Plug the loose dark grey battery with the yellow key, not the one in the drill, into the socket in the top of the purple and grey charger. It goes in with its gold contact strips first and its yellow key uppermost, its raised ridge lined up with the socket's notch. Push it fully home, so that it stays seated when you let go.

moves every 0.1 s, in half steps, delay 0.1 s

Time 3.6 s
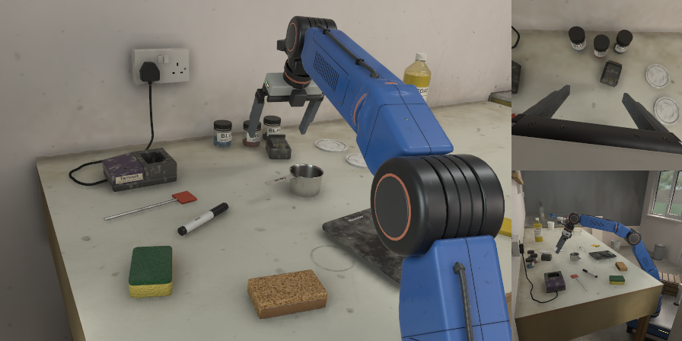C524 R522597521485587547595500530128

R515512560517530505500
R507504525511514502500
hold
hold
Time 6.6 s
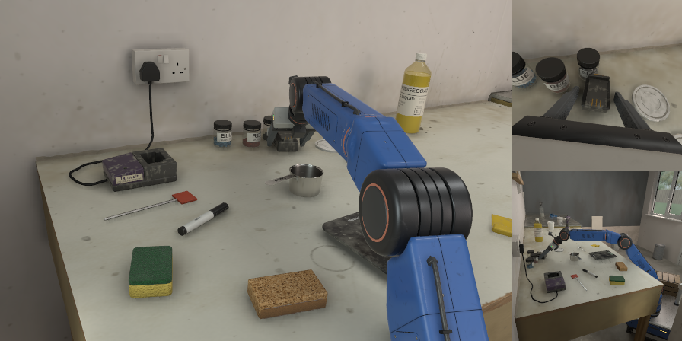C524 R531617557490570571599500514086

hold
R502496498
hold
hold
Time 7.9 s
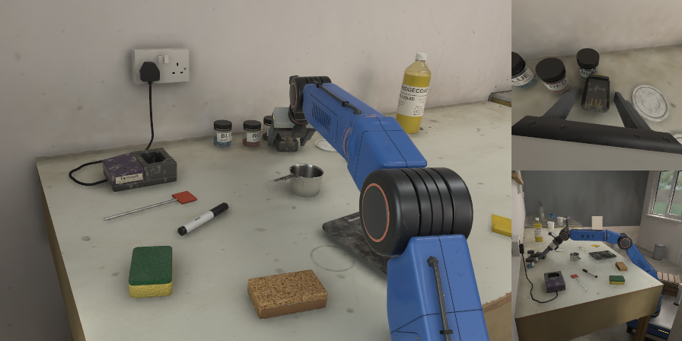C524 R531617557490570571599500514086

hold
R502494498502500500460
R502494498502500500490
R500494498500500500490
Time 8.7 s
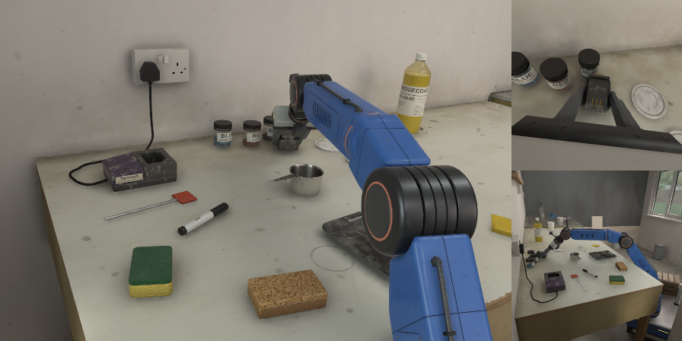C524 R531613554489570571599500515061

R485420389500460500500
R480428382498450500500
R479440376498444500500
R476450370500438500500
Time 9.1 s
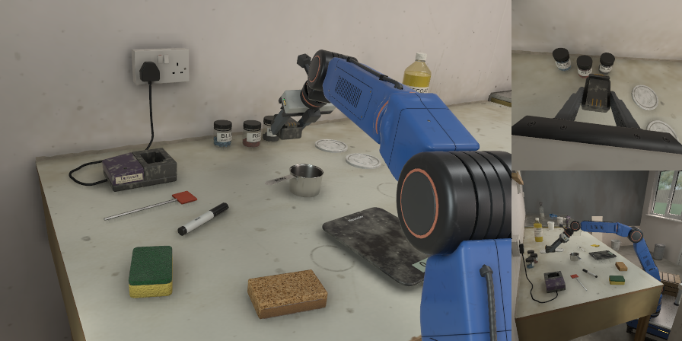C524 R527598532472569566592499540061

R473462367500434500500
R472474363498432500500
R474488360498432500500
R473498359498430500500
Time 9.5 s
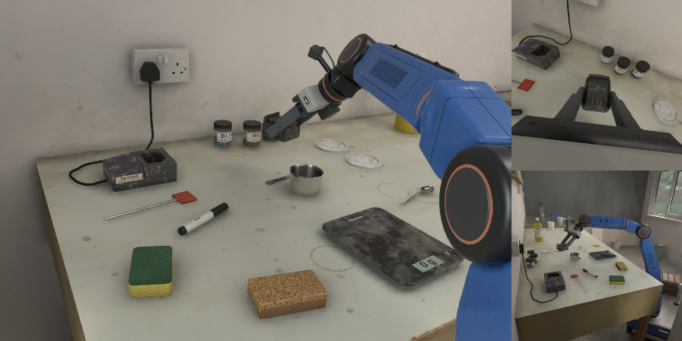C524 R521591504445570546564499577061

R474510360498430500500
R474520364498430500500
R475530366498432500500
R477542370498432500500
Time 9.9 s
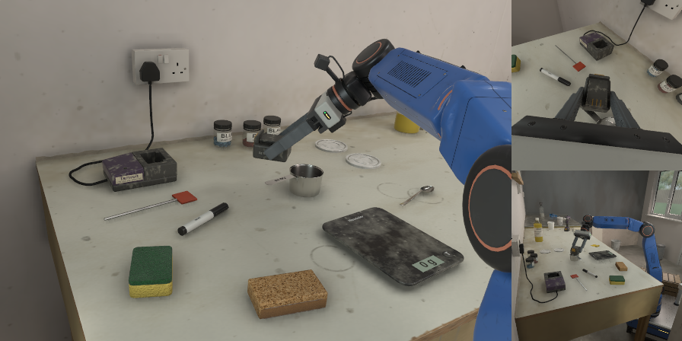C524 R515593475430570515520499598061

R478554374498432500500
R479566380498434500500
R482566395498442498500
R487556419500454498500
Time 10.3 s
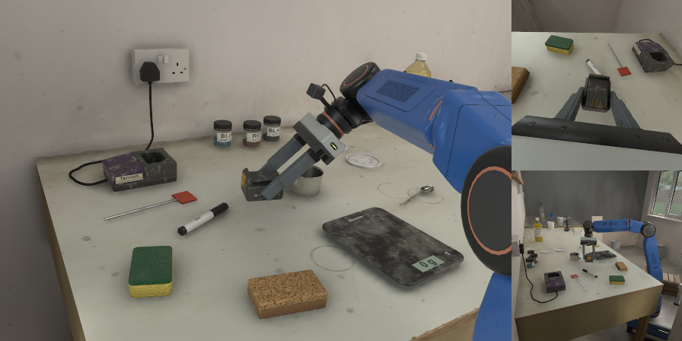C524 R509605449431570480472499596061

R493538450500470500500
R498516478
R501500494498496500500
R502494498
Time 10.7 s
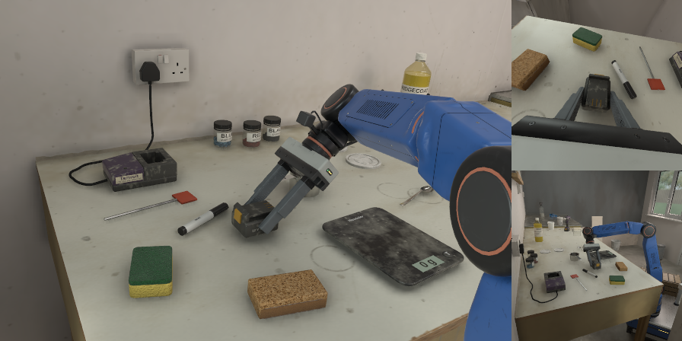C524 R507614437437570465451500587061

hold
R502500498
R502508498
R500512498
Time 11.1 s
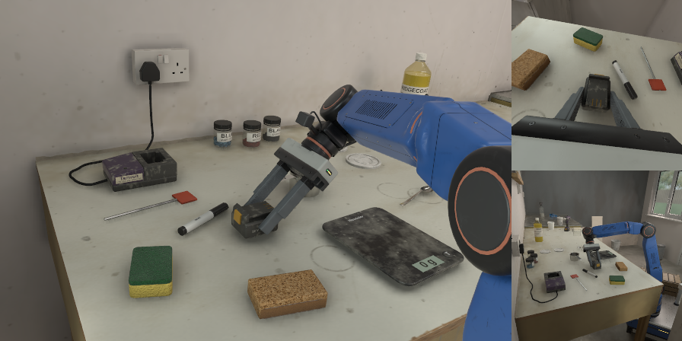C524 R507615437438570464450500587061

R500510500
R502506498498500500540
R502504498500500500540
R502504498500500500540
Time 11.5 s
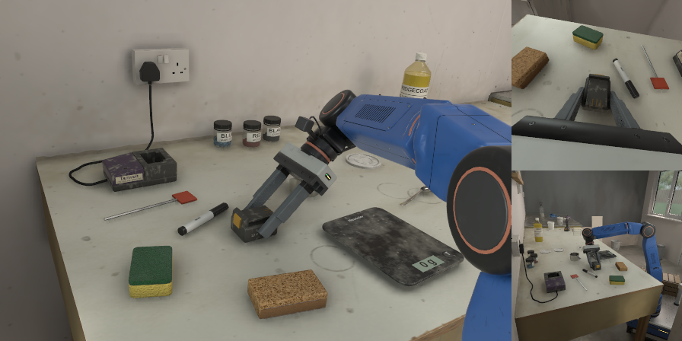C524 R507617437437569464450500587061

R502504498500500500540
R502498498500500500537
hold
hold
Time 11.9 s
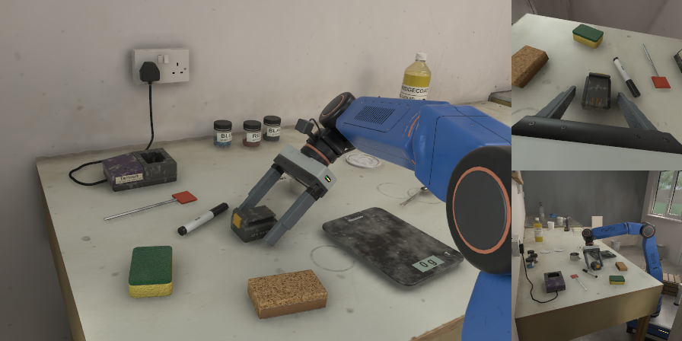C524 R507618437438569464450501587101

hold
hold
hold
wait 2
R502492498511500482500
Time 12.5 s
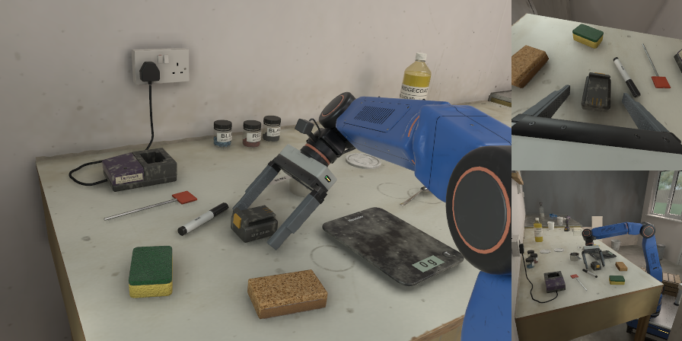C524 R507618437438569464450501587127

R502488498524500463500
R502482498532502451500
R504484499532502445500
R504486501534500441500
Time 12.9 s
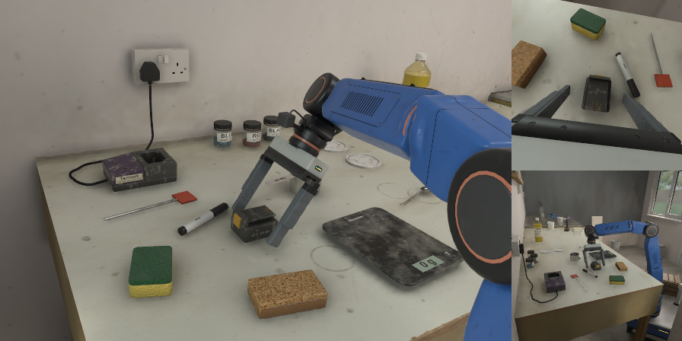C524 R507617437455586474451500587127

R504492501536500440500
R504494501536500442500
R506498501536500442500
R506502501536500440500
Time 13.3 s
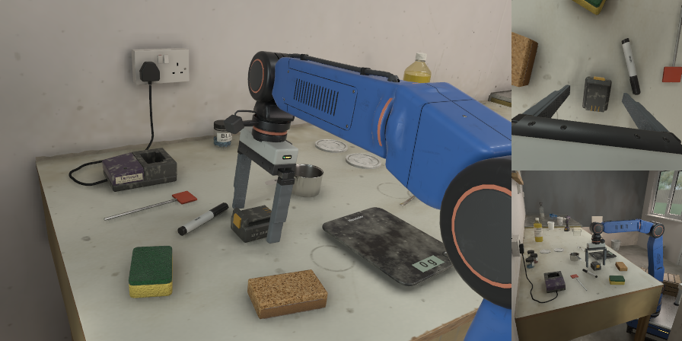C524 R508615438496600497451500587127

R506504501534500443500
R504504501528500452500
R504502501522500463500
R504500497512500479500
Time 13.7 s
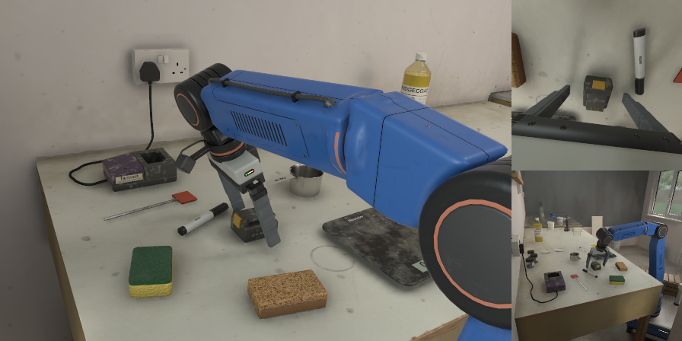C524 R509617438535591520451500587127

hold
hold
hold
R502496500500500500460
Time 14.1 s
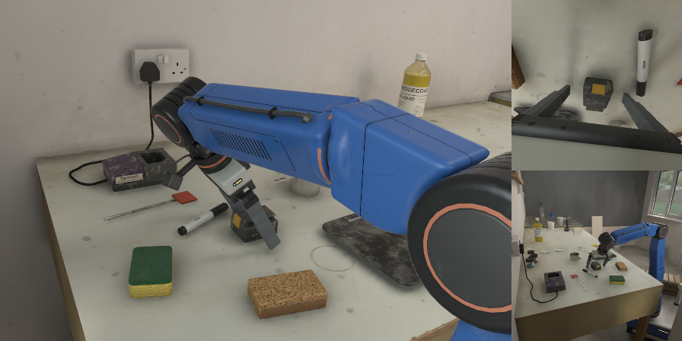C524 R509617438544587525451500587127

R502496500500500500460
R502496498500500500460
hold
hold
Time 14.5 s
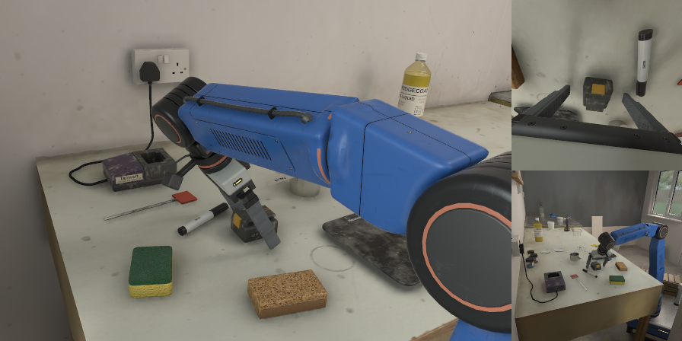C524 R509617438544587525451500587113

R500494498500500500460
R500494498500500500460
R502496498500500500460
R502496498500500502460
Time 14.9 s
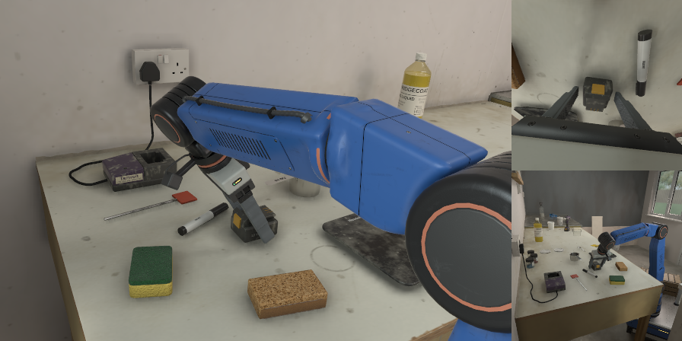C524 R509617438544587525451500587087

R502496498500500502460
R502496498500500500490
R502496498500500500490
R497480507499502504490
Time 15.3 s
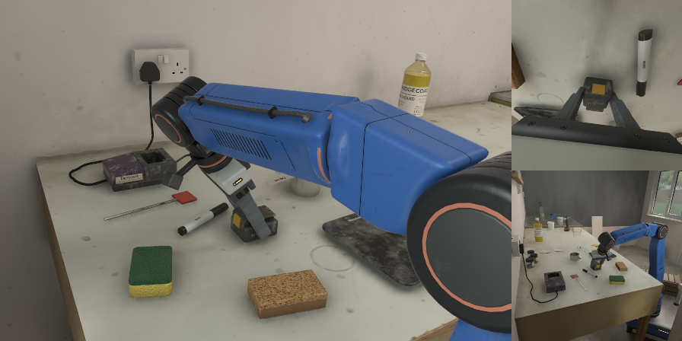C524 R509617438544587524451500587061

R492450522492506514500
R483436542485510529500
R473446562480516543500
R466462580477518551500
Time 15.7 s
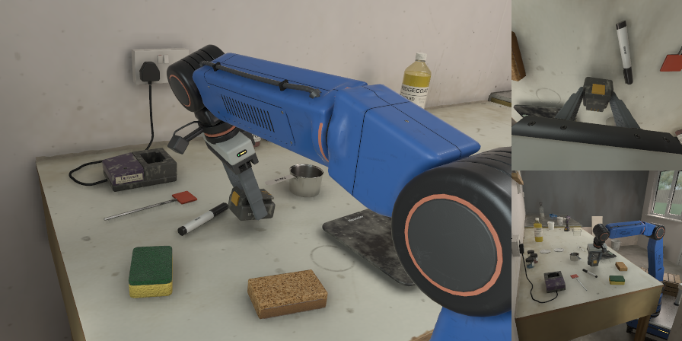C524 R506608445531594515456500590061

R464476590476520555500
R461482597479520559500
R457490606481520561500
R456494610483520560500
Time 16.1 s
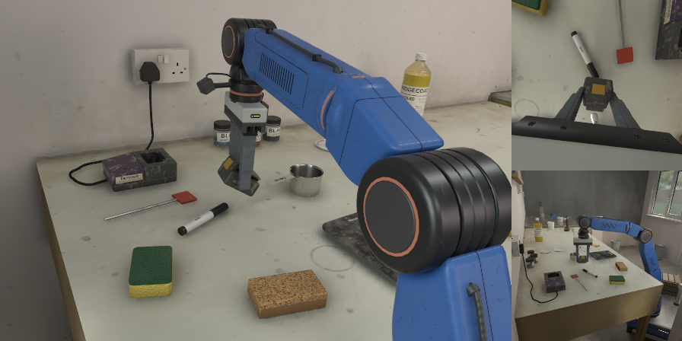C524 R498604465492600497470500595061

R456496610485520560500
R457498604487520561500
R459500595490520563500
R463502586492520565500
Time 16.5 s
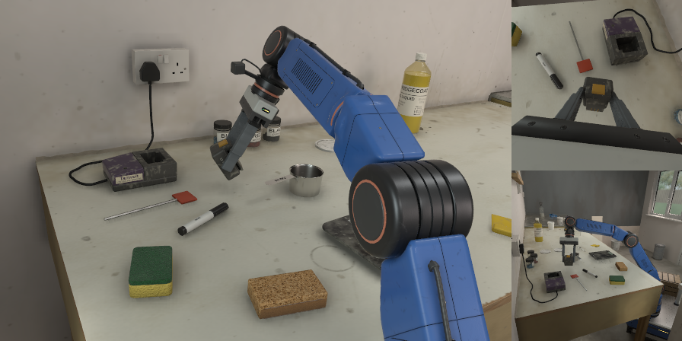C524 R489605488450586491483500599061

R468502579494522564500
R474508566496520556500
R483514548498516543500
R489512527499510529500
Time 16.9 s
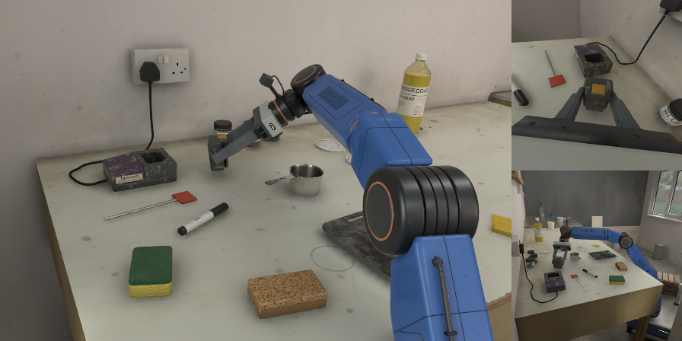C524 R482607504418558498497500600061

R496504511501506514500
R500498500
hold
hold
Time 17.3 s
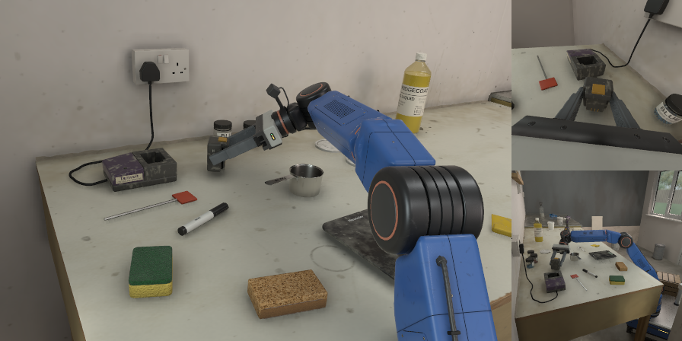C524 R482609507413550501501500600061

hold
hold
R499494496
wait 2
R502492498
